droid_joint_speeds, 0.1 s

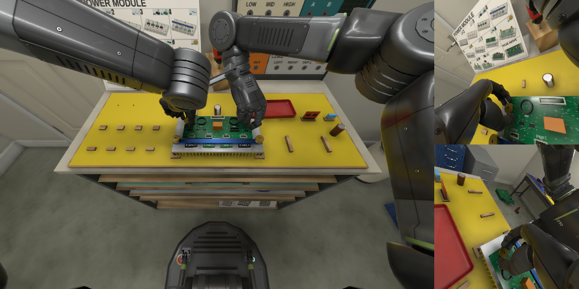R joints 120 12 -107 73 127 -115 -151, 483 -93 78, 0 0 -100, -85 -53 -1, 24, tips 15 27 125, 24 66 126, 6 66 125, -10 40 66, -22 39 59. L joints 145 16 -125 117 87 -76 125, 484 90 76, 1 0 -100, -85 -53 -1, 24, tips 15 -27 125, 24 -67 125, 7 -66 125, -10 -40 66, -21 -39 60. Torso joints 150. Base. Head 0 45. Camera 180 0 411, 54 0 -84, 0 -100 0

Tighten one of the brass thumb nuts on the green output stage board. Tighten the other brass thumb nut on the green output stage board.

[-0.01, 0.01, 0.01, -0.02, 0.04, 0.01, 0.09, 0.84, 0.000, 0.000, 0.000, 0.000, -0.026, 0.001, 0.000, -0.023, 0.001, 0.000, 0.000, 0.000, 0.000, 0.000, 0.000, 0.00, 0.03, 0.00, 0.03, -0.05, 0.04, -0.08, 0.82, 0.000, 0.000, 0.000, 0.000, 0.022, 0.001, 0.000, 0.018, 0.000, 0.000, 0.000, 0.000, 0.000, 0.000, 0.000, 0.000, 0.000, 0.000, 0.00, 0.00, 0.00]
